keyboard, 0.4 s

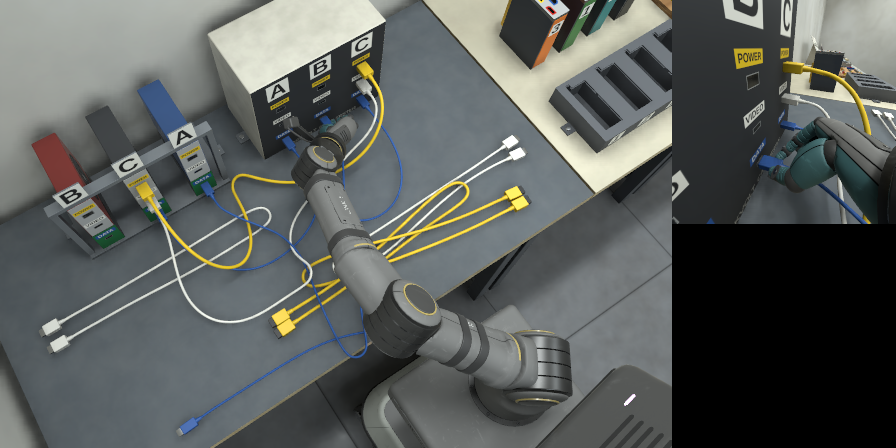R -16 1078 658, -34 76 56, 86 0 51, 3, tips 12 29 103, 13 50 105, 5 38 52. Base. Camera 1127, 0 92 38, 100 0 0

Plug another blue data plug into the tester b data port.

> f4 w2 x3
